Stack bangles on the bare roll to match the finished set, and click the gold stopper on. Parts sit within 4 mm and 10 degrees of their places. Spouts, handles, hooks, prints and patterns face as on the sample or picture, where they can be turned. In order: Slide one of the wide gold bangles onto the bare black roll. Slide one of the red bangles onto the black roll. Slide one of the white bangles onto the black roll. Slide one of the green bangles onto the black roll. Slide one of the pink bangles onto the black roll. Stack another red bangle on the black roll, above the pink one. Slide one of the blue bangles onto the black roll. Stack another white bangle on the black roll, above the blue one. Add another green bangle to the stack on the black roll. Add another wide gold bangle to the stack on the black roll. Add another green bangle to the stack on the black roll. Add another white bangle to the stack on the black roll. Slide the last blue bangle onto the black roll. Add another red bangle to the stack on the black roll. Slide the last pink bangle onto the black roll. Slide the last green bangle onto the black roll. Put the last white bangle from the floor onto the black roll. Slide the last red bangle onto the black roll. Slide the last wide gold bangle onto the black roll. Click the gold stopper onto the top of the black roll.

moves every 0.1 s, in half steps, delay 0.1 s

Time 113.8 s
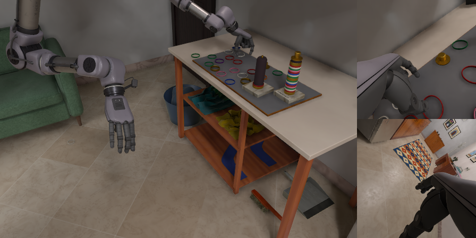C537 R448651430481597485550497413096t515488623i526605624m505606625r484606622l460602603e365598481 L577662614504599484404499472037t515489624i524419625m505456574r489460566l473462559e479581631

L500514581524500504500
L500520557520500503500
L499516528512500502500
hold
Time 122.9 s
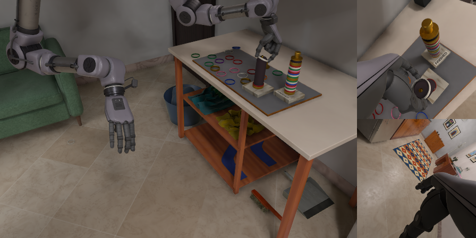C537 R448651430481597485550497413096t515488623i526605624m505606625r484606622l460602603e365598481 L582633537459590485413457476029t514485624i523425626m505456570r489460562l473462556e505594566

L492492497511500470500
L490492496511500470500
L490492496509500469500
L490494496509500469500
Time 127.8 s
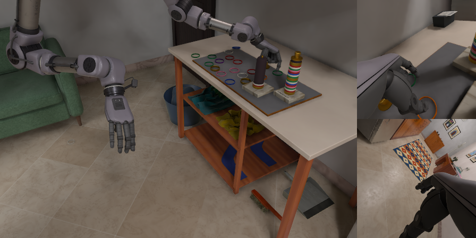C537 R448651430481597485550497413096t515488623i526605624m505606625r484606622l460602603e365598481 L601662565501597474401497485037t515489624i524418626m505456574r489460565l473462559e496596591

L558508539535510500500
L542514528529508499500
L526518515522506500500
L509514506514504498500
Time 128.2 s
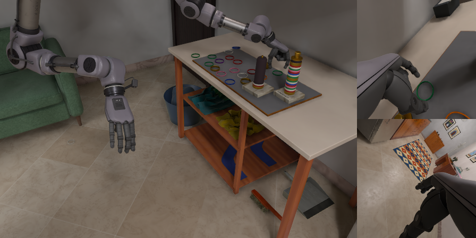C537 R448651430481597485550497413096t515488623i526605624m505606625r484606622l460602603e365598481 L612664574500600496400500491037t515489624i524418626m505456574r489460566l473462559e510591582

L502506500
hold
hold
L500514498
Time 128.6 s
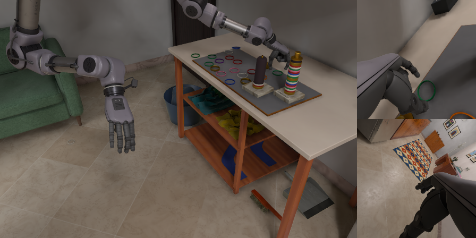C537 R448651430481597485550497413096t515488623i526605624m505606625r484606622l460602603e365598481 L613665574500600500400500493037t515489624i524418626m505456574r489460566l473462559e512589579

L500526498
L500528498
L500518498
hold
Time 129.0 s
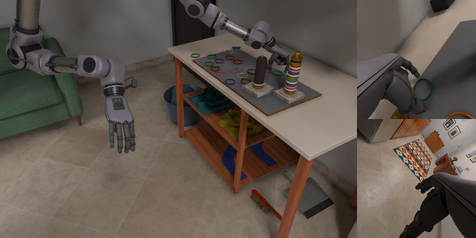C537 R448651430481597485550497413096t515488623i526605624m505606625r484606622l460602603e365598481 L613670574500600500400500493037t515489624i524418626m505456574r489460566l473462559e515588576

Lt501499500
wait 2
Lt501497500i500503500
Lt500494500i499507500
Lt500490500i499510500
Lt501499500i500502499
Lt501497500i500504499m500500498r500500498l500500499
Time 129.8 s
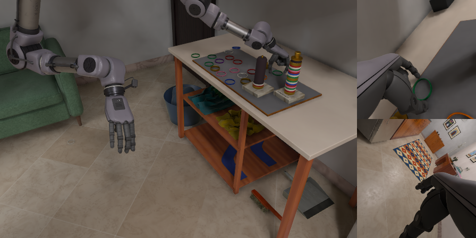C537 R448651430481597485550497413096t515488623i526605624m505606625r484606622l460602603e365598481 L613670574500600500400500493034t514488624i523421626m505456574r489460566l473462559e515587575

Lm500500497r500500497l500500498
Lt501497500i500505500m500500497
Lt501496500i500504500m500500497r500500497l500500498
Li500504500m500500497r500499498l500499498
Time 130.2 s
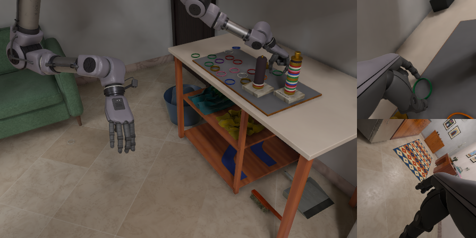C537 R448651430481597485550497413096t515488623i526605624m505606625r484606622l460602603e365598481 L613670574500600500400500493031t515486624i523424626m505456571r489460563l473462557e515587575

Lt501495500r500499498
Li500504500
Lt501494500l500500499
L498492502i500504499
L498472500
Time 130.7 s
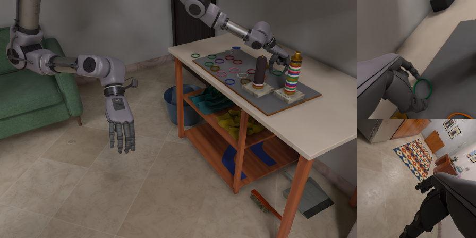C537 R448651430481597485550497413096t515488623i526605624m505606625r484606622l460602603e365598481 L613670574501600500400501493030t515485625i523425626m505456568r488459561l473462555e515587575

L483456493500498500500t500495499i499505499
L457448480500494500500
L428464469500490502500
L410490460498486502500
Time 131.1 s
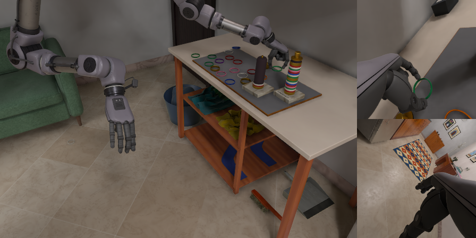C537 R448651430481597485550497413096t515488623i526605624m505606625r484606622l460602603e365598481 L610662572501600500400501491028t514484624i523425625m505456568r488459561l473462555e507593582

L403508452498486502500
L399514452500486500500
L402514454500486500500
L402514456500486500500
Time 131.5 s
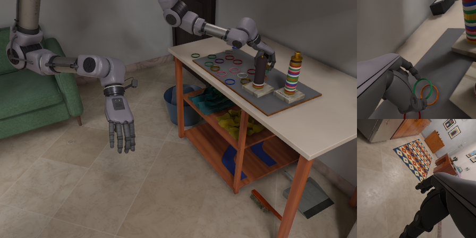C537 R448651430481597485550497413096t515488623i526605624m505606625r484606622l460602603e365598481 L590661563501600500402501481028t514484624i523426625m505456568r488459561l473462555e489601584

L416514461500488502500
L438516471500492502500
L465516482
L485518493
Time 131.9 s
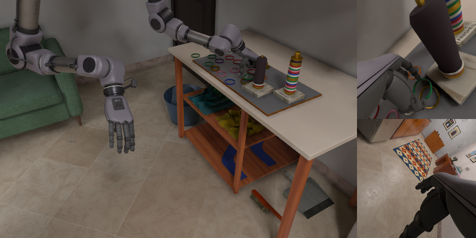C537 R448651429481597485550497413096t515488623i526605624m505606625r484606622l460602603e365598481 L573664555500600500404500473028t514484624i523426625m505456568r488459561l473462555e474605580

L496520499
L500518500
L500514500
L498510500
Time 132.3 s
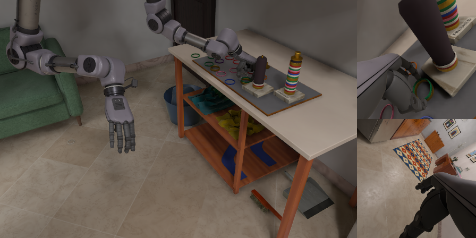C537 R448651430481597485550497413096t515488623i526605624m505606625r484606622l460602603e365598481 L571667554500600500404500473029t514485624i523425625m505456568r488459561l473462555e472605578

Lt502494500
hold
hold
L498484500
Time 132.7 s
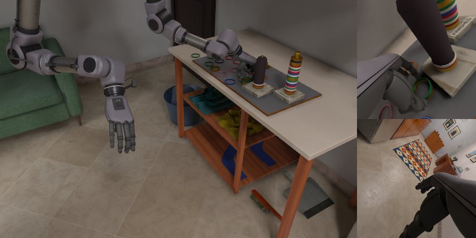C537 R448651430481597485550497413096t515488623i526605624m505606625r484606622l460602603e365598481 L571668554500600500404500473029t514485624i523425625m505456568r488459561l473462555e472605578

L498458500
L500424500
L502400500
L502388498
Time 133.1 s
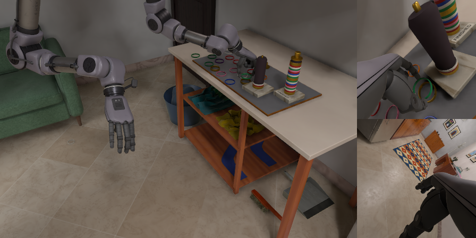C537 R448651430481597485550497413096t515488623i526605624m505606625r484606622l460602603e365598481 L570660554500600500404500472029t515485624i523425626m505456568r488459561l473462555e471605580

L503388496
L505386493
L511390482
L526420454
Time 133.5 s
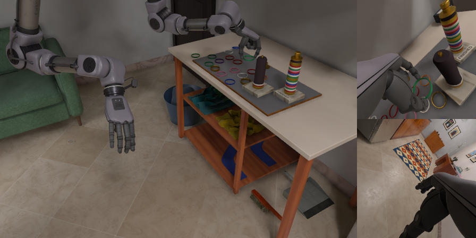C537 R448651430481597485550497413096t515488623i526605624m505606625r484606622l460602603e365598481 L571636554500600500404500472029t515485624i523425626m505456568r488459561l473462555e474605581

L541456426
L543486420
L536502433
L523518463
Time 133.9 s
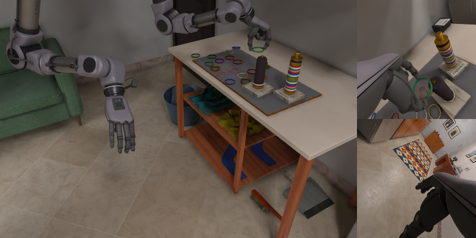C537 R448651429481597485550497413096t515488623i526605624m505606625r484606622l460602603e365598481 L578625541500600500404500472029t515485624i523425626m505456568r488459561l473462555e483603566

L508528487
L500522500
hold
L500500500
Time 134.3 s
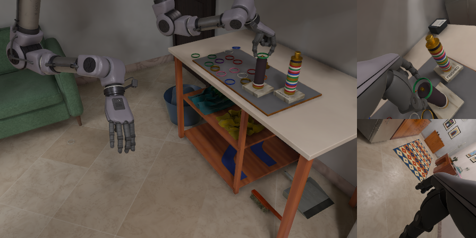C537 R448651430481597485550497413096t515488623i526605624m505606625r484606622l460602603e365598481 L581629536500600500404500473029t515485624i523425626m505456568r488459561l473462555e485602561

hold
L502500500500498500500
L510502504
L517504507
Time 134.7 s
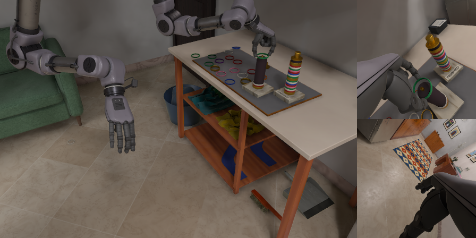C537 R448651430481597485550497413096t515488623i526605624m505606625r484606622l460602603e365598481 L581629536500600500404500472029t515485624i523425626m505456568r488459561l473462555e485602561

L513508506500500502500
L502512502
L498510500500500500500
hold
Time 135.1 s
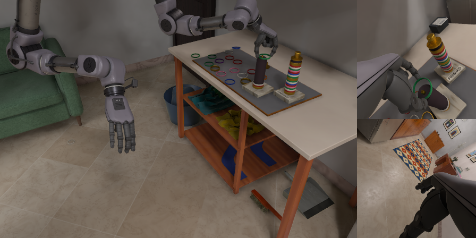C537 R448651430481597485550497413096t515488623i526605624m505606625r484606622l460602603e365598481 L583631537499600500404499472029t515485624i523425626m505456568r488459561l473462555e487602562

hold
L490504500496500499500t500493499i499507499
L482506501490502498500m500500499r500500499
L483512503480500497500i499508499m500500498r500500498l500499499
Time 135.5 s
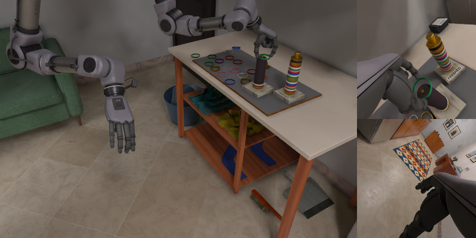C537 R448651430481597485550497413096t515488623i526605624m505606625r484606622l460602603e365598481 L583631537500600499404499472029t515484624i523425626m505456568r488459561l473462555e486602562

L493516507468500494500t501493500
L499518508463500493500m500500498r500499498l500499498
L499522508461500493500
L497522508461498491500
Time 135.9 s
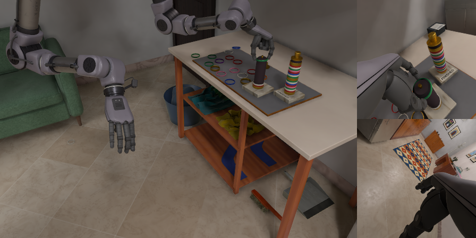C537 R448651430481597485550497413096t515488623i526605624m505606625r484606622l460602603e365598481 L581634537503598479404497473029t514485624i523426626m505456566r488459559l472461554e481604572

L497522508461498491500
L499520506463498493500
L499526506463498493500
L497542506468498494500
